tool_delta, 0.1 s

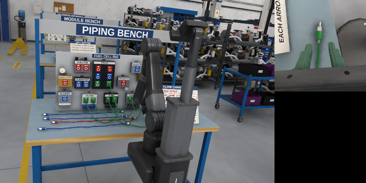R 177 694 1570, 40 91 8, 19 0 -98, 33. Base. Camera 753, 3 30 95, 99 -11 0

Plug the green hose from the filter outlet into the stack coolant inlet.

R507498531501498496500 B500500500
